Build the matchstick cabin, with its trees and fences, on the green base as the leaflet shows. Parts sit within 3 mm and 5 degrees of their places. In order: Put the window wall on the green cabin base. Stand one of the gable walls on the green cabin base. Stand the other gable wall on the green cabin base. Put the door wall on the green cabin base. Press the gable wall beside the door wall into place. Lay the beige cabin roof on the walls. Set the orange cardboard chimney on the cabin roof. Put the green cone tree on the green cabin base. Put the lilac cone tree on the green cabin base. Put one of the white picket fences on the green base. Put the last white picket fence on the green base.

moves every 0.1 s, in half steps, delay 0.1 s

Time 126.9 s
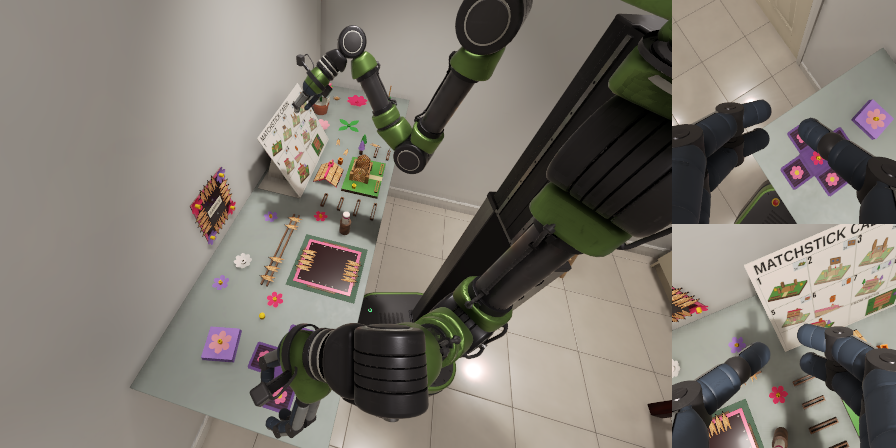C552 R479629464457585529557500582020t500481645i512518647m488519647e567642429 L483628264458585469441500581020t500519645i512482647m488482647e568641301

R521562526493530489500
R523574532491536487500
R526582536489540487500
R526586538489542487500
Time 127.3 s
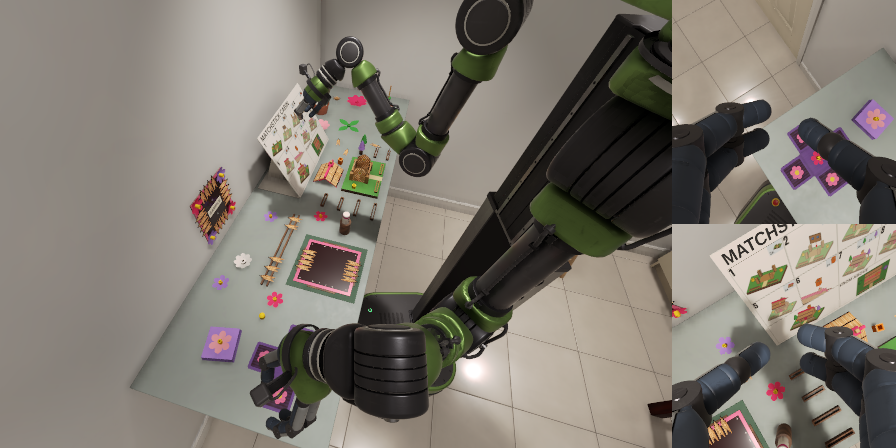C552 R483640468468589532570499571020t500481645i512518647m488519647e572642426 L484628264458585469441500581020t500519645i512482647m488482647e568641301

R528588537489542487500
R528586539487542489500
R528586539487542489500
R528586539485542491500
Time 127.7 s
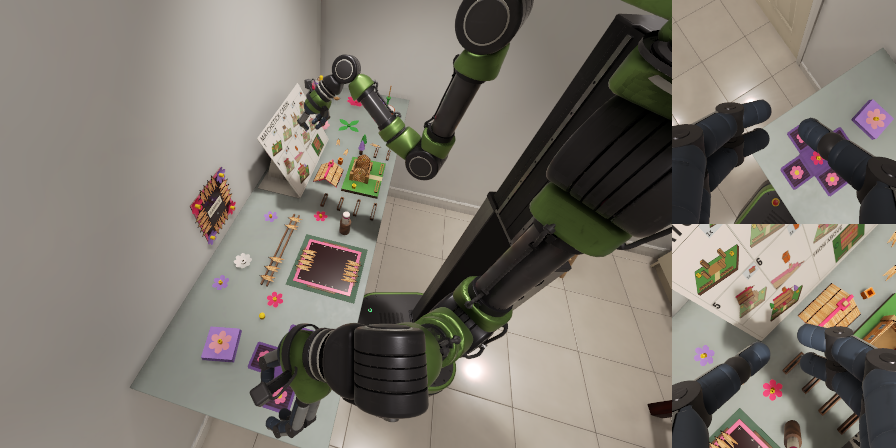C552 R487655475483593531585498552020t500481645i512518647m488519647e576643424 L483628264458585469441500581020t500519645i512482647m488482647e568641301

R526588540485542491500
R526588540485540491500
R528588539485540493500
R528586539483542494500
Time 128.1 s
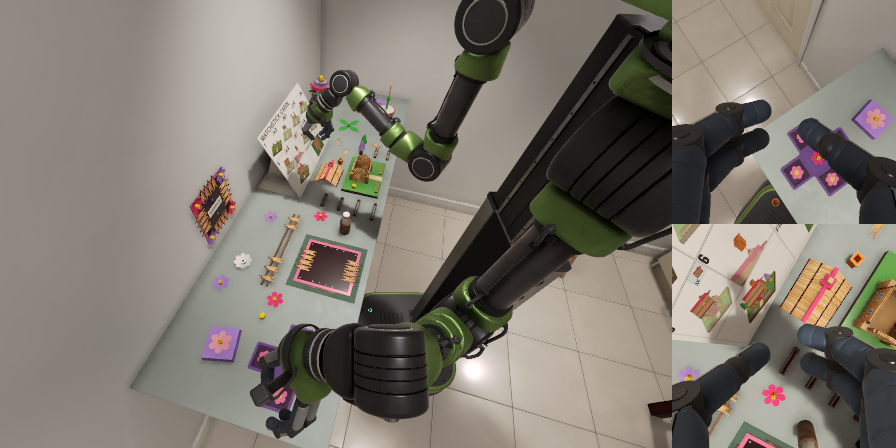C552 R492671481495597525595497530020t500481645i512518647m488519647e577643424 L483628264458585469441500581020t500519645i512482647m488482647e568641301

R530586539483542496500
R528586539483542496500
R528588539484542498500
R528588539484542500500
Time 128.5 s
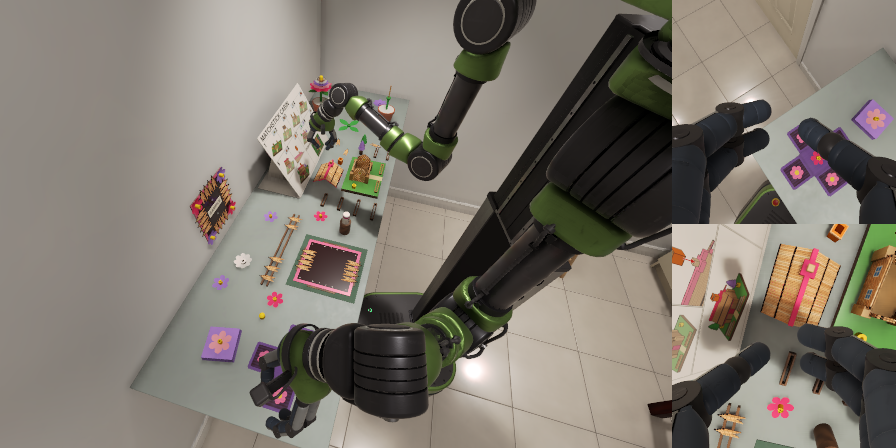C552 R496686488503599515600496506020t500481645i512518647m488519647e576643425 L483628264458585469441500581020t500519645i512482647m488482647e568641301

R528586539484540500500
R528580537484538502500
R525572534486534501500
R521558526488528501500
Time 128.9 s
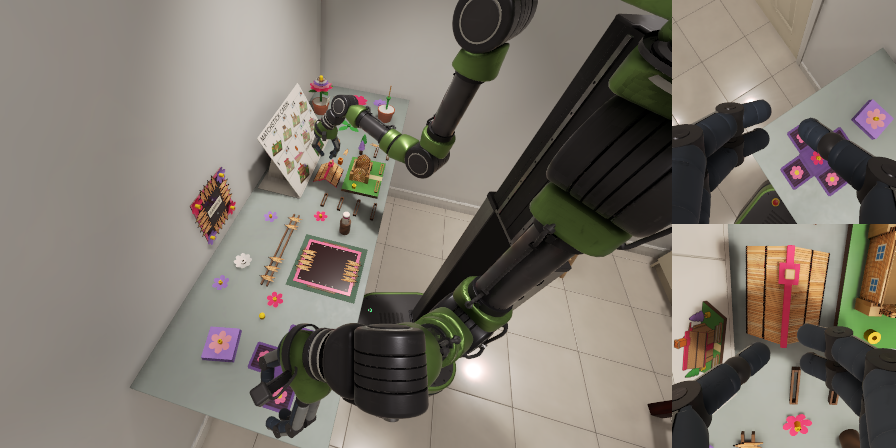C552 R501701494506600504598495483020t500481645i512518647m488519647e575643427 L483628264458585469441500581020t500519645i512482647m488482647e568641301

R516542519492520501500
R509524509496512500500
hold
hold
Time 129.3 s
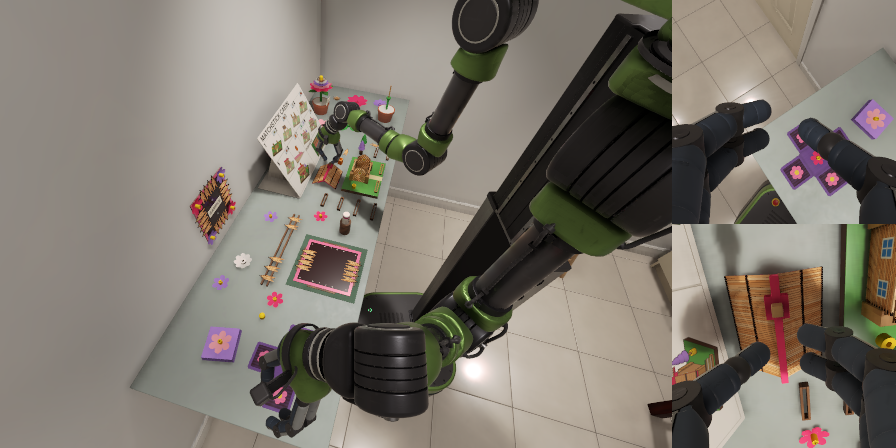C552 R503708497505600498596494471020t500481645i512518647m488519647e574642429 L483628264458585469441500581020t500519645i512482647m488482647e568641301

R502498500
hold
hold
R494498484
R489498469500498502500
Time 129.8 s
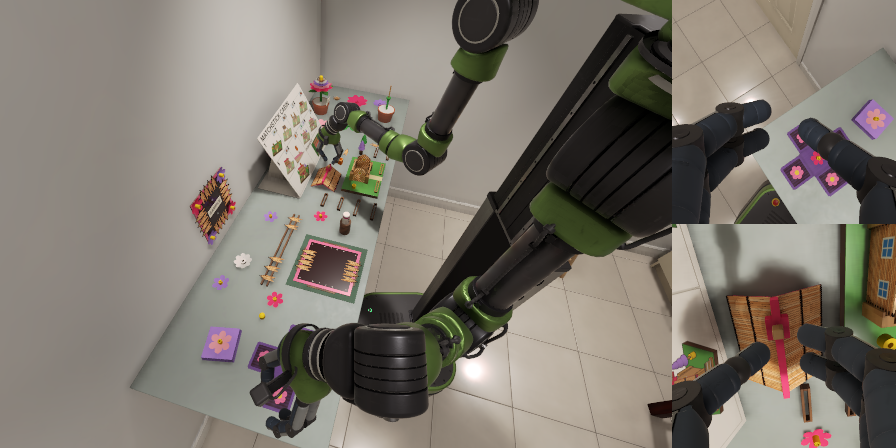C552 R503708497505600498596494471020t500481645i512518647m488519647e574642428 L483628264458585469441500581020t500519645i512482647m488482647e568641301

R486498457
R488498459
R491498473500498500500
hold
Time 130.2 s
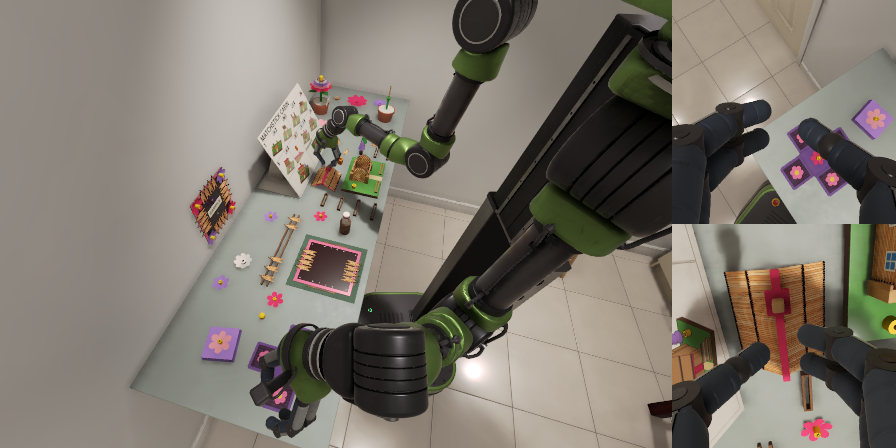C552 R500708490505600499596495472020t500481645i512518647m488519647e576643426 L483628264458585469441500581020t500519645i512482647m488482647e568641301

hold
hold
hold
R502516500
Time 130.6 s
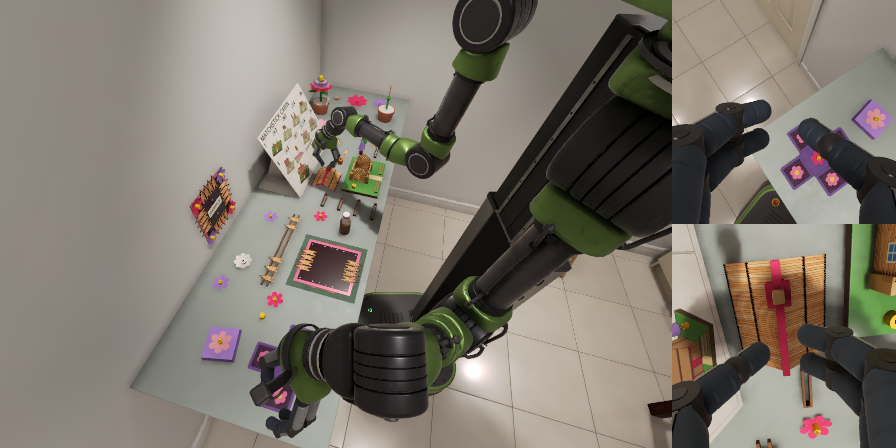C552 R500708490505600499596495473020t500481645i512518647m488519647e575643426 L483628264458585469441500581020t500519645i512482647m488482647e568641301

R504534498
R504554498
R502560500
R502550500
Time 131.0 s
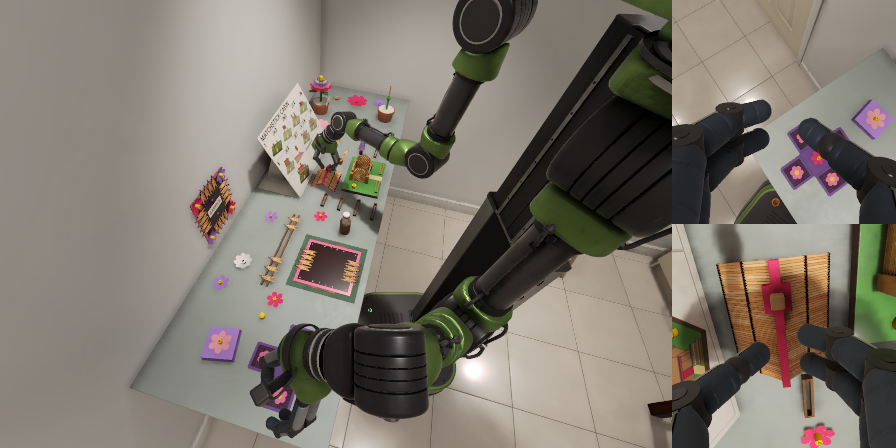C552 R500715490505600498596495473020t500481645i512518647m488519647e575643426 L484628264458585469441500581020t500519645i512482647m488482647e568641301

R502534500
R502516500
R502508500
hold
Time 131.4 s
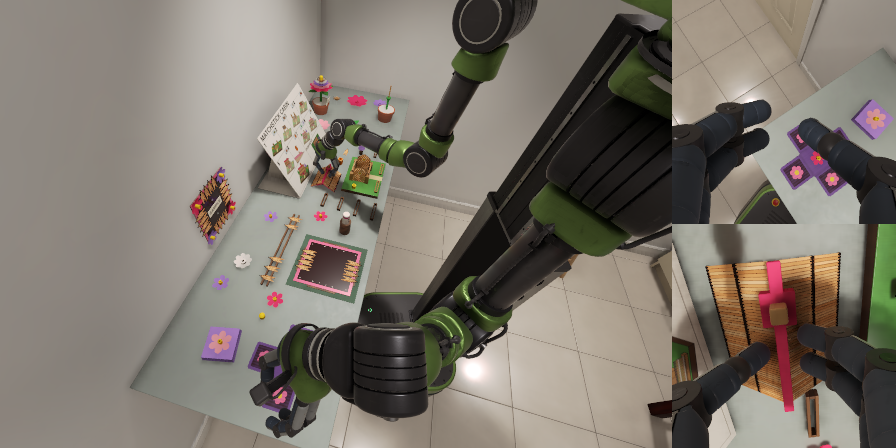C552 R500720490505600498596495473020t500481645i512518647m488519647e574643427 L483628264458585469441500581020t500519645i512482647m488482647e568641301

hold
hold
Rt500505500i500495500m500495500
hold
Rt500505500i500494500m500495500
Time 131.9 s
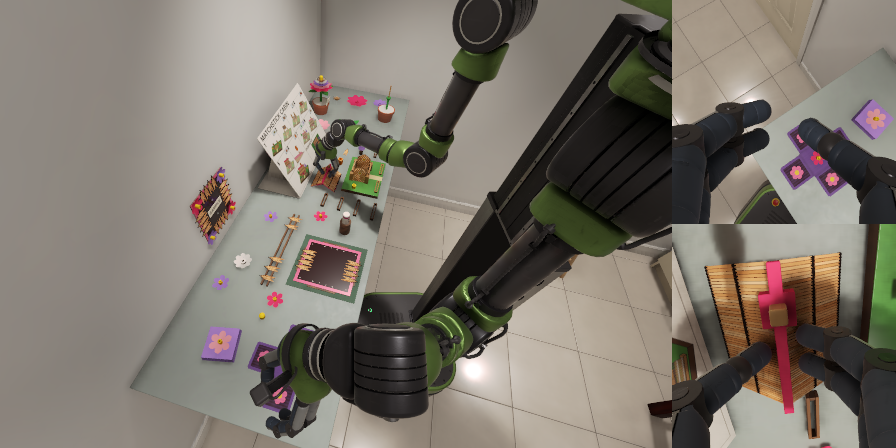C552 R500720490505600499596495473014t500485646i512515647m488515647e574643427 L483628264458585469441500581020t500519645i512482647m488482647e568641301

Rt500505500i500494500m500495500
Rt500505500i500494500m500495500
Rt500505500i500494500m500495500
Rt500500499i500499499m500498500
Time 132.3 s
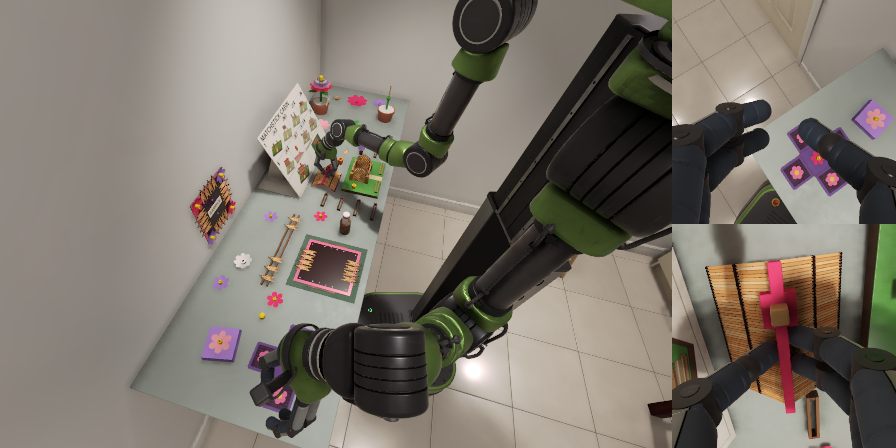C552 R500720490505600499596495473005t500489646i512510648m488511647e574643427 L483628264458585469441500581020t500519645i512482647m488482647e568641301

Rt500504498i500496498m500497499
Rt500508496i500493496m500495497
Rt500511495i500492496m500493496
R500496500i500492497
R500492500t500510496m500494498
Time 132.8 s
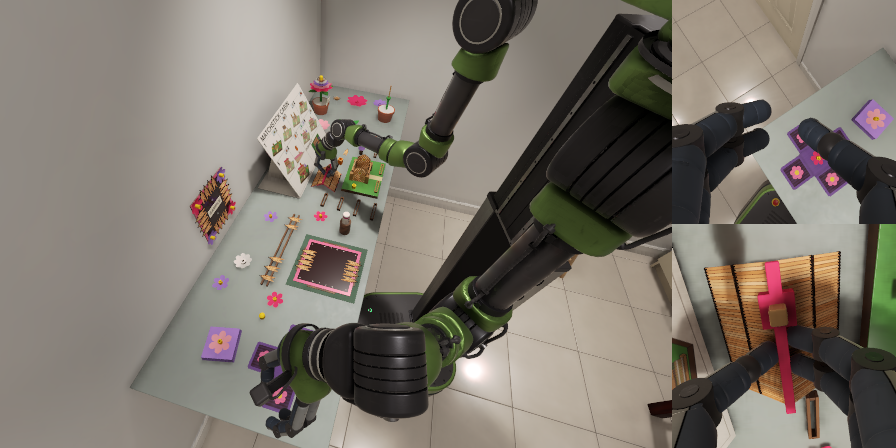C552 R500720490505600499596495473004t500489645i512510647m488510646e574643427 L483628264458585469441500581020t500519645i512482647m488482647e568641301

R502484500
R502476500
R502468500
R502462500
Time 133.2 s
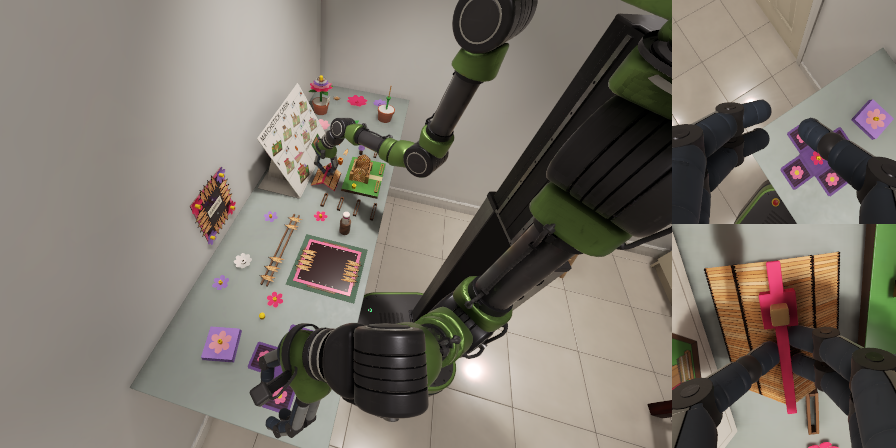C552 R500718490505600499596495473004t500490645i512510647m488511647e575643426 L483628264458585469441500581020t500519645i512482647m488482647e568641301

R502468500
R502478500
hold
hold
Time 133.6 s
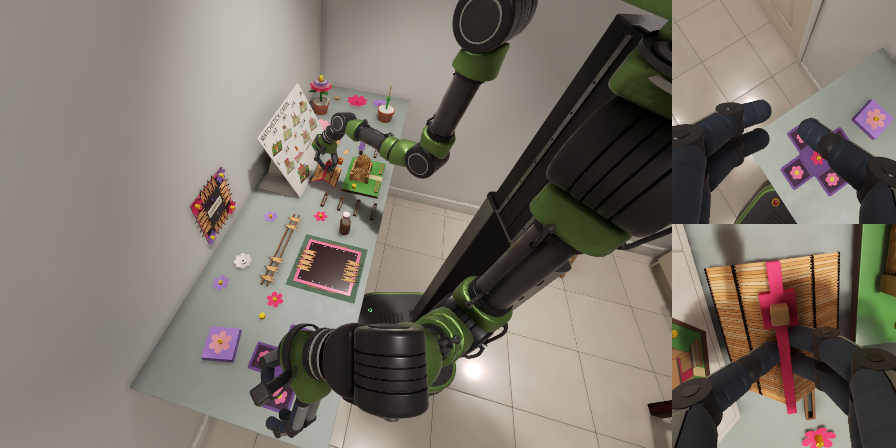C552 R500713490505600499596495473004t500490645i512510647m488511647e575643426 L483628264458585469441500581020t500519645i512482647m488482647e568641301

Rm500492497
hold
R502496500
R504480500
R508456501
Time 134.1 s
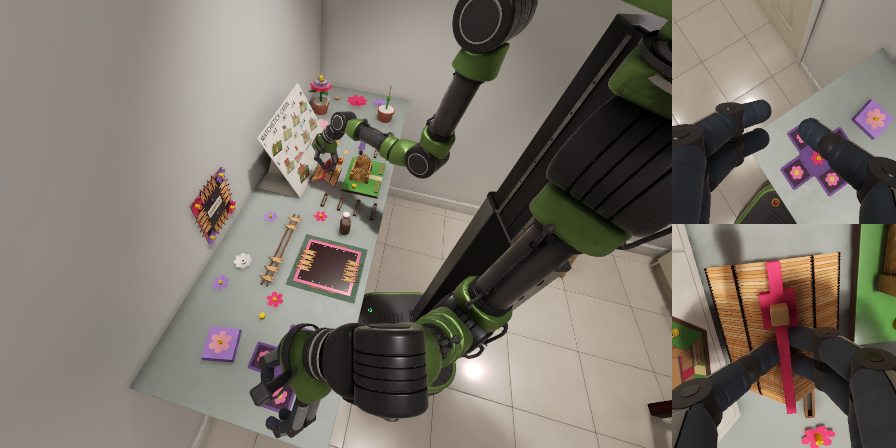C552 R500712490505600499596495473004t500490645i512510647m488510646e575643426 L483628264458585469441500581020t500519645i512482647m488482647e568641301

R520428500
R538410500
R566408501
R593416503
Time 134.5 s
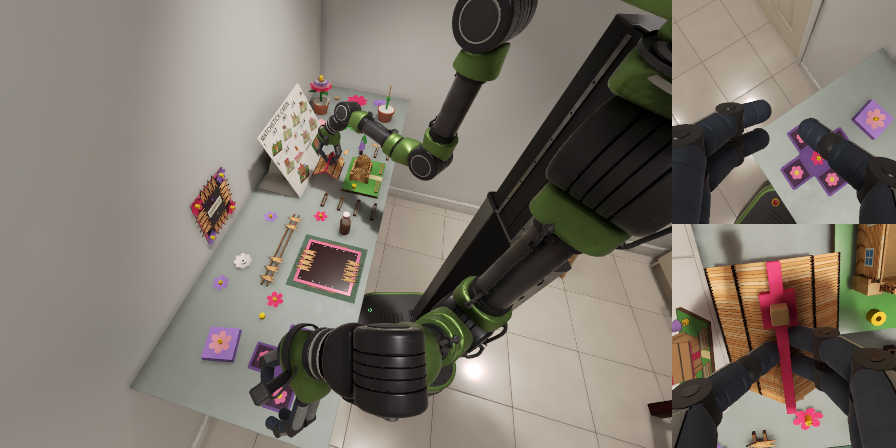C552 R505699490505600499596495473004t500490645i512510647m488510646e579643423 L483628264458585469441500581020t500519645i512482647m488482647e568641301

R617438502
R629460503500500498500
R637480504
R639492504
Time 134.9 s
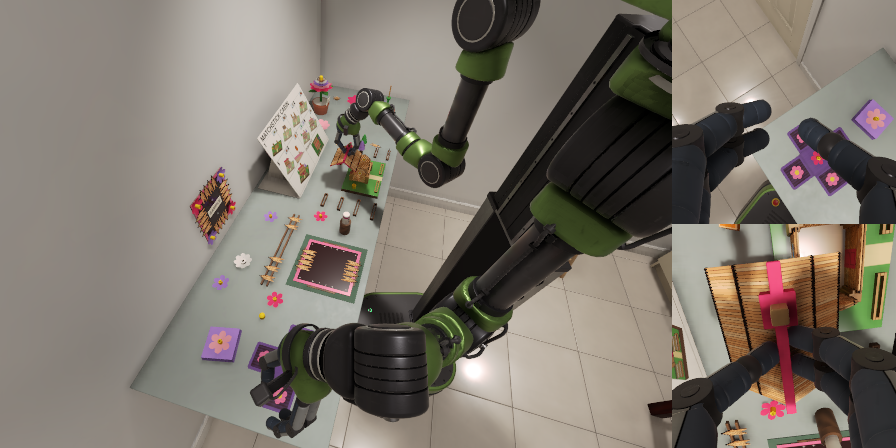C552 R526690491505600499596495473004t500490645i512510647m488510646e585642413 L484628264458585469441500581020t500519645i512482647m488482647e568641301

R639498504
R637500504500500496500
R631502505
R617506504
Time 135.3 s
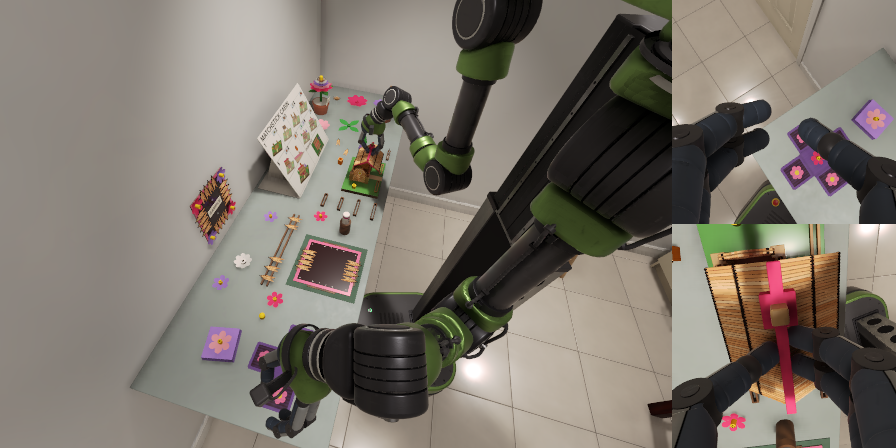C552 R549690491505600499596494472004t500490645i512510647m488510646e584641404 L483628264458585469441500581020t500519645i512482647m488482647e568641301

R589518503
R557526502
R528522501
R512512501
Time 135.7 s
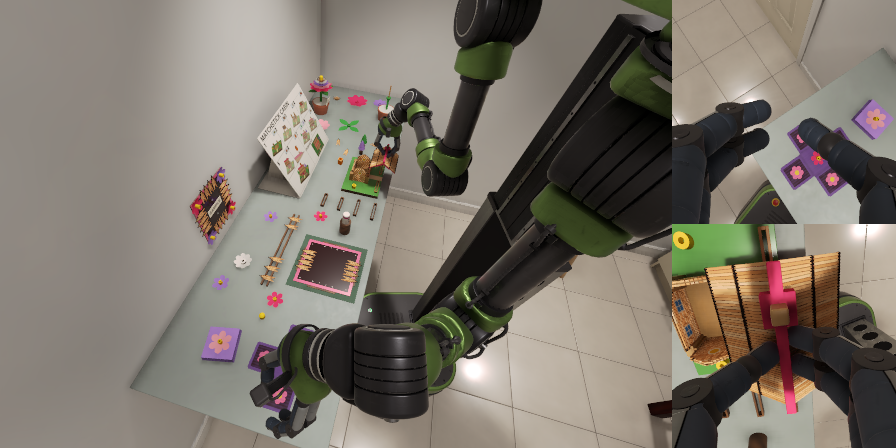C552 R561693492506600499596494472004t500490645i512510647m488510646e582641402 L483628264458585469441500581020t500519645i512482647m488482647e568641301

hold
hold
hold
R484502506
R465504510
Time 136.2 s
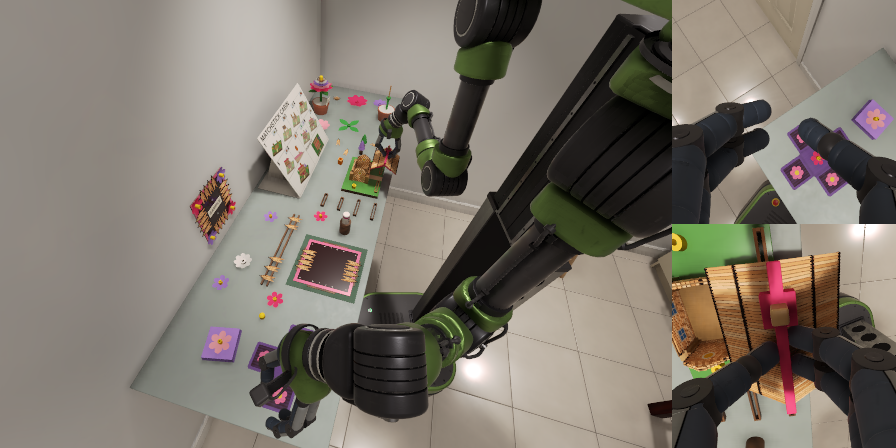C552 R561694492507600499596493472004t500490645i512510647m488510646e582641402 L483628264458585469441500581020t500519645i512482647m488482647e568641301

R439506516
R420508522502498500500
R404514526
R402520526
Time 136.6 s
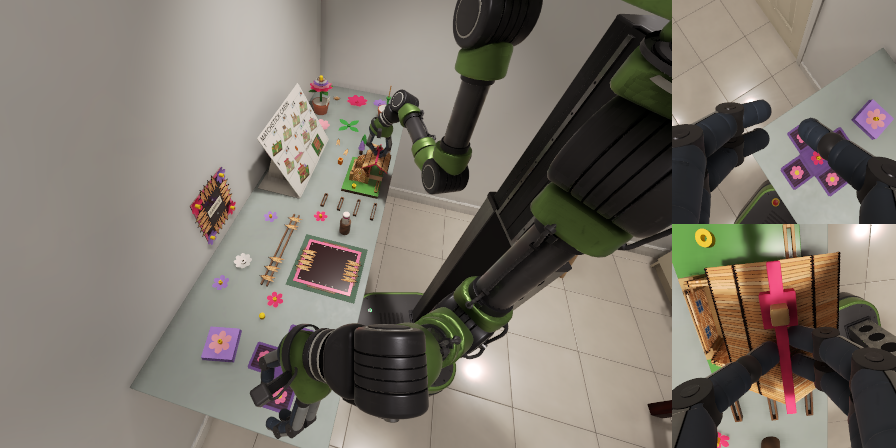C552 R548695495507600499596493473004t500490645i512510647m488510646e584642408 L483628264458585469441500581020t500519645i512482647m488482647e568641301

R426532519t500508497
R459542512
R486540503
R500528500
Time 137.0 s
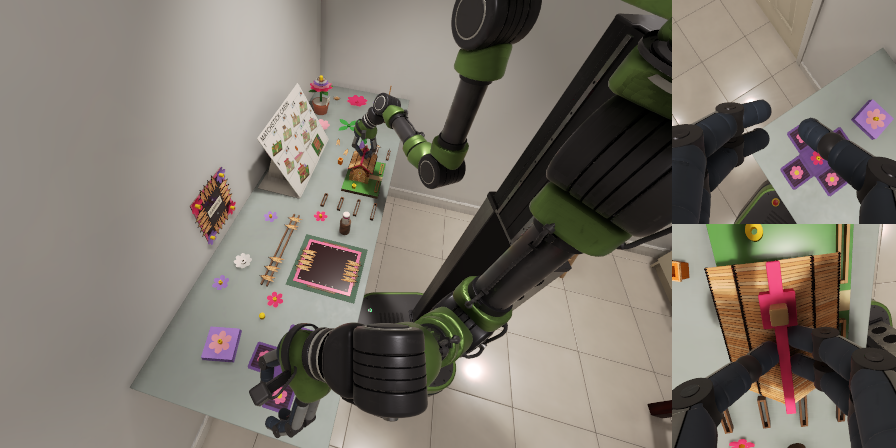C552 R538702498507600499596493473004t500489645i512510647m488510646e583643414 L483628264458585469441500581020t500519645i512482647m488482647e568641301

R502514498
hold
hold
hold
